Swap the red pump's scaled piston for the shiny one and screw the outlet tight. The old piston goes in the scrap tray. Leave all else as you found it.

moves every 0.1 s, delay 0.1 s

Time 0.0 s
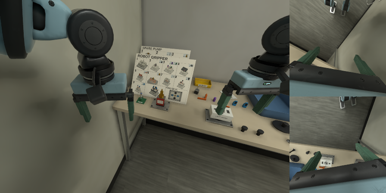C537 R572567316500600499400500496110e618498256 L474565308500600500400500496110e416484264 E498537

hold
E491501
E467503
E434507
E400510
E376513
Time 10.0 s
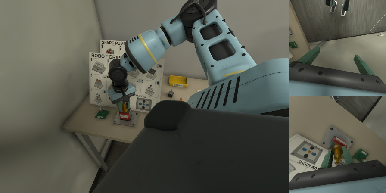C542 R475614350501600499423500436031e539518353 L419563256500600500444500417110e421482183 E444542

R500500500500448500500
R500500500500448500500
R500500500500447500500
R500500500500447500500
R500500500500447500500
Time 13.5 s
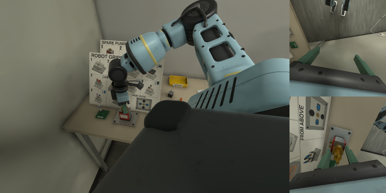C542 R475614350501600500518500402045e541521354 L419563256500600500444500417110e420482183 E444542

R500500500500555500500
R500500500500555500500
R500500500500555500500
R500500500500555501500
R500500500500556501500e499497499
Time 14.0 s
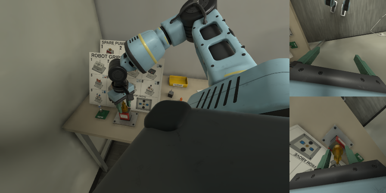C542 R475614350501600500424500435045e539518353 L419563256500600500444500417110e421482183 E444542

R500500500500556500500
R500500501500555500500
R500500500500555500500
R500500500500555500500
R500499500500555500500
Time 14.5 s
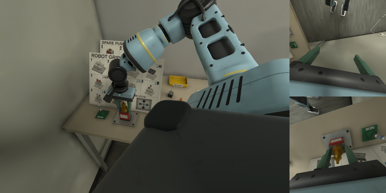C542 R474614350501600500406501533045e537515352 L419563256500600500444500417110e420482183 E444542

R501500500500552500500
R500500500500532501500
R500500500500511500500
hold
hold
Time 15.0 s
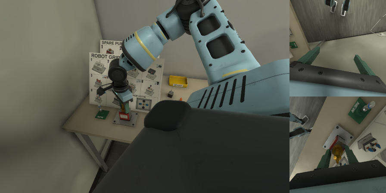C542 R475614350501600500441501581045e535512350 L419563256500600500444500417110e420482183 E444542

R500500500500497500482
R500500500500491500500
R500500500500474500500
R500500500500457500500
R500500500500449500500
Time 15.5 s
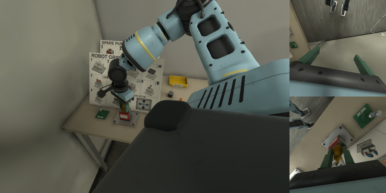C542 R475614350501600500421501562032e536513351 L419563256500600500444500417110e420482183 E444542

R500500500500448500500
R500500500500448500500
R500500500500448500500
R500500500500447500500
R500500500500448500500
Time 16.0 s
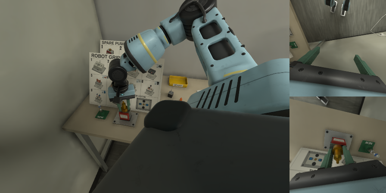C542 R475614350500600500405500469032e539517352 L419563256500600500444500417110e420482183 E444542

R500500500500448500500
R501500500500448500500
R501500500500448500500
R501500500500448499500
R501500500500447499500
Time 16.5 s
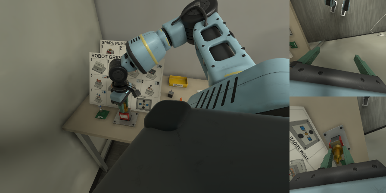C542 R475614350500600500474500404032e541520354 L419563256500600500444500417110e420482183 E444542

R501500500500447500500
R501500500500448500500
R501500500500448500500
R501500501500448500500
R501500501500448500500
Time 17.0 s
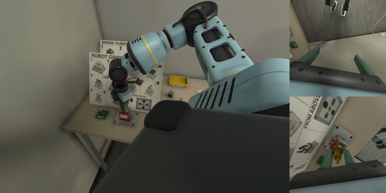C542 R475614350500600499566499425032e542522354 L419563256500600500444500417110e420482183 E444542

R501500501501448500500e504507502
R501500501501447500500
R501500501500447500500
R501500501500448500500
R501500501501448500500
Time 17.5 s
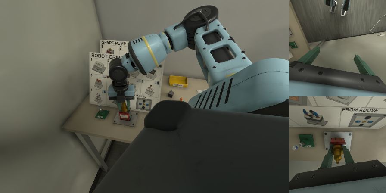C542 R475614350500600499599500515032e543524355 L420563256500600500444500417110e421482183 E444542

R501500501501448500500
R500500501500448500500
R500500501500451500500
R501500501500470500500
R501500501500489500500
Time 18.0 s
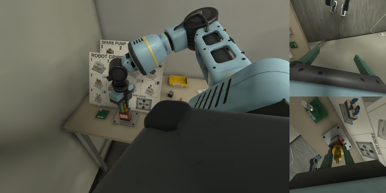C542 R475614350500600500548500588032e544525355 L419563256500600500444500417110e420482183 E444542

hold
hold
R500500500500510500514
R500500500500522500500
R500500501500537500500e499501500
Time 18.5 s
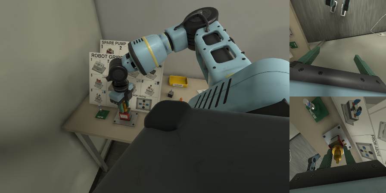C542 R475614350500600500553500585043e544525355 L419563256500600500444500417110e421482183 E444542

R500500500500549500500
R500500500500554500500
R500500500500555500500
R500500500500555500500
R500500500500555500500e500499500
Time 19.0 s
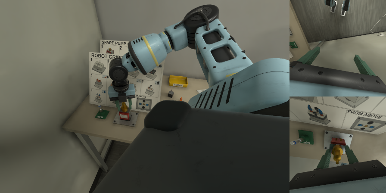C542 R475614350500600500600500507046e543524355 L420562255500600500444500417110e421482183 E444542

R499500500500555500500
R500500500500556500500
R500500500500556500500
R500499500500555500500
R500500500500555500500
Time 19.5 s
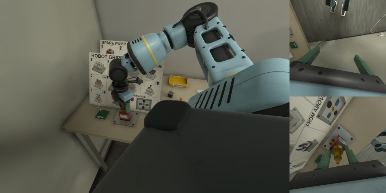C542 R475614350500600500556500417046e542523355 L419563256500600500444500417110e420482183 E444542

R500500500500555500500
R500500500500555500500e498498499
R499500500500555500500
R500500500499556500500
R500499500500555501500
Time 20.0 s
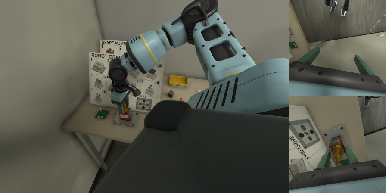C542 R475613350501600500457500410046e541520354 L420563255500600500444500417110e421482183 E444542

R500500500500555500500
R500500500500555500500
R500500500500555500500
R500500500500555500500
R500500500500555500500
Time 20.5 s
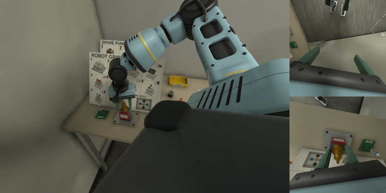C542 R475613350501600500400501492046e539516352 L420563255500600500444500417110e421482183 E444542

R500500500500555500500e497495498
R500500500500556501500
R500500500500552501500
R500500500500532500500
hold
